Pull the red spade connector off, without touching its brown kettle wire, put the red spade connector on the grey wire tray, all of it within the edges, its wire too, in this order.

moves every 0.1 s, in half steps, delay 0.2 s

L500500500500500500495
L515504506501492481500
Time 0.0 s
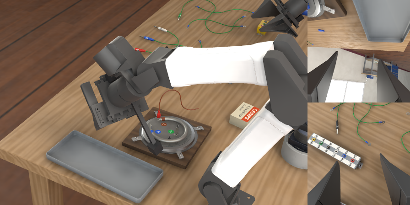C536 R586672595432572488476493597075 L484673467459571558416494447075

L537512514505480454491
L553512531505466425500
L558506548503458405491
L558500562502450394500
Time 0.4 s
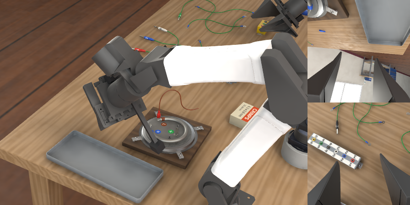C536 R586672595432572488476493597075 L486674468464575556419504442061

L560498565497444390492
L563500562492440388500
L567504557485438388491
L565504553478434387500
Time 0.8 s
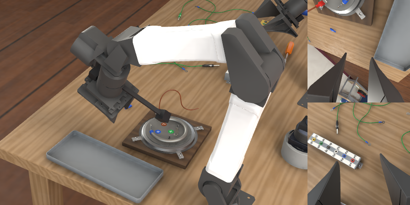C536 R586672595432572488476493597075 L491675479492586550446539425035

L562504551472432390494
L558506548467430393500
L553506544462430396500
L548510542456432401500
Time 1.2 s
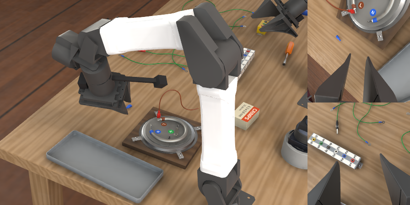C536 R586672595432572488476493597075 L495677485517589543485546412029

L541514542454436407500
L534516538454444418500
L529516532458454432500
L523512526466464446500
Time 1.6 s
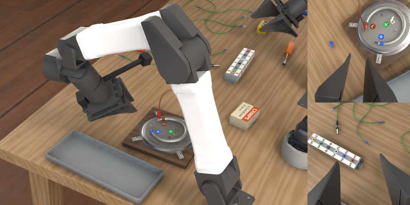C536 R586672595432572488476493597075 L500681490543584534526525407029

L516506521474472460500
L511502517482480471500
L508498514
hold
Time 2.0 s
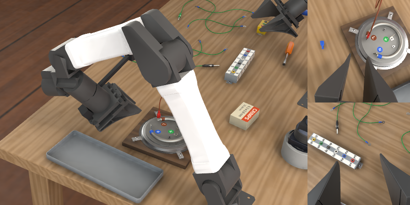C536 R586672595432572488476493597075 L502683493555578529542505409029

hold
L507500510501500493500
L523518508505512497500
L541534509512526501500
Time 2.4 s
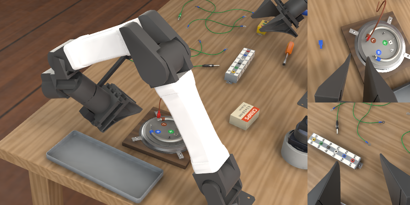C536 R586672595432572488476493597075 L503683493557577529544501410029

L559538513513530502500
L569538515511528503500
L562536519
L549532519506510506500
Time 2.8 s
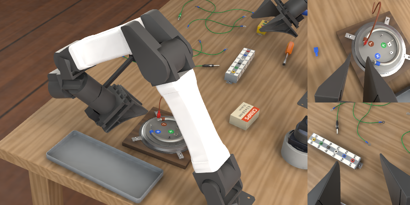C536 R586672595432572488476493597075 L509686494560576525534503406029

L536520517506504506500
L530510513505502504500
hold
L512492509
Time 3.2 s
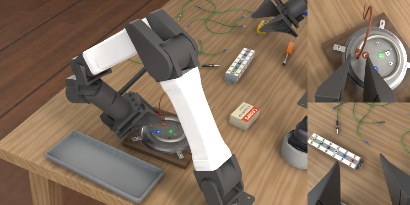C536 R586672595432572488476493597075 L517692495561576521529503404029

hold
hold
L505490504503498501471
hold
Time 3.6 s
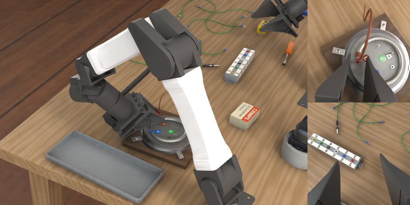C536 R586672595432572488476493597075 L518692496560577521528504404028

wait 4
L511454512509494491500
L514422522516490480500
L518394529522484472500
L521370534528480467500
L524350540532478462500
L526332545534476459500
L527322547537474455500
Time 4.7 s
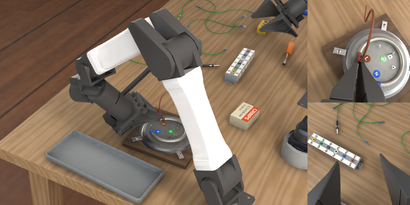C536 R586672595432572488476493597075 L517692496560576523530505405004

L528314548539474454500
L528318548539474454500
hold
hold
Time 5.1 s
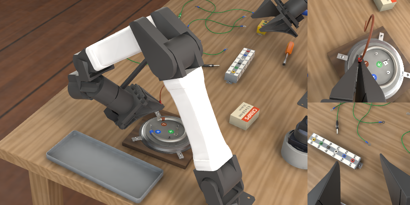C536 R586672595432572488476493597075 L519676500567566535538511408004

hold
hold
hold
hold
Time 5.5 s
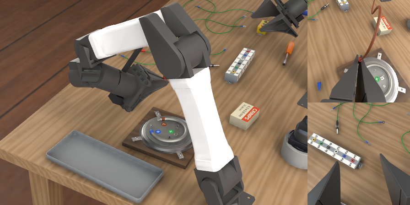C536 R586672595432572488476493597075 L520669502570559541542513410004

hold
hold
hold
hold
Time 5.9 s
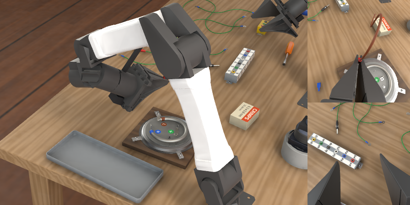C536 R586672595432572488476493597075 L520669502570559541542513410004

L490492485518510517500
L474492464537522539500
L448484433554532566500
L416476404567536591500
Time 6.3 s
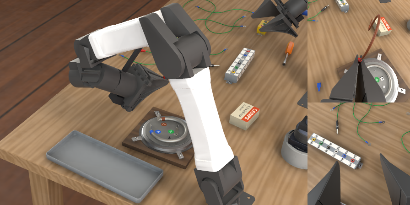C536 R586672595432572488476493597075 L520669501569559542540517410004

L394470384568538609500
L379474377562540619500
L368484378548542626500
L358490384536542633500
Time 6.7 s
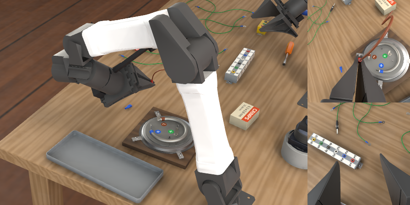C536 R586672595432572488476493597075 L506664488547569555515555418004

L348494396522538638500
L349494409512532639500
L367506435505526627500
L391530461498520606500
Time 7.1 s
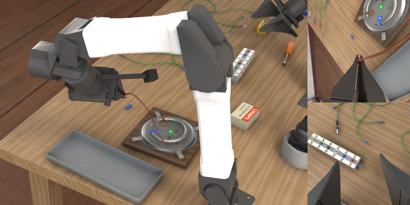C536 R586672595432572488476493597075 L487662472511577563470563428004

L405574492496516573500
L405610517
L408638532496506527500
L419654539495504512500
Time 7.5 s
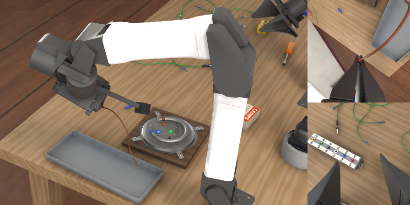C536 R586672595432572488476493597075 L474670468485576563443546432004

L433646536496504505500
L448622530495502503500
L458586523497500504500
L469558514497500504500
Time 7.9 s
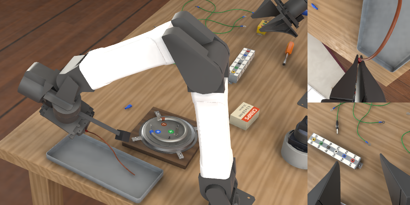C536 R586672595432572488476493597075 L467689473488578562442545432004

L480538509
L487524505498498501500
hold
hold
